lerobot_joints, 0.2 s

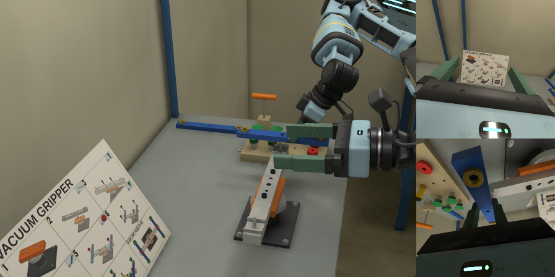R joints 145 35 -115 134 -108 77 110, 446 -148 175, 50 -8 -86, 16 99 0, 30. L joints 23 80 39 138 56 -53 -140, 472 370 437, 98 -15 -8, -16 -98 -9, 110. Torso joints 414. Base. Camera 487 1050 825, 14 -86 -48, -99 -14 -5
{"right_j1.pos": 145.4, "right_j2.pos": 34.9, "right_j3.pos": -114.7, "right_j4.pos": 133.9, "right_j5.pos": -107.5, "right_j6.pos": 77.4, "right_j7.pos": 109.8, "right_grip.pos": 27, "left_j1.pos": 23.1, "left_j2.pos": 79.7, "left_j3.pos": 39.1, "left_j4.pos": 138.4, "left_j5.pos": 55.9, "left_j6.pos": -53.4, "left_j7.pos": -140.3, "left_grip.pos": 100, "t1.pos": 413.7, "forward.pos": 0.0, "left.pos": 0.0, "turn_left.pos": 0.0}

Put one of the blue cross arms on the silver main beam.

{"right_j1.pos": 145.2, "right_j2.pos": 34.8, "right_j3.pos": -114.8, "right_j4.pos": 133.9, "right_j5.pos": -108.0, "right_j6.pos": 77.5, "right_j7.pos": 110.0, "right_grip.pos": 0, "left_j1.pos": 23.0, "left_j2.pos": 79.7, "left_j3.pos": 39.1, "left_j4.pos": 138.4, "left_j5.pos": 56.0, "left_j6.pos": -53.4, "left_j7.pos": -140.3, "left_grip.pos": 100, "t1.pos": 413.8, "forward.pos": 0.0, "left.pos": 0.0, "turn_left.pos": 0.0}
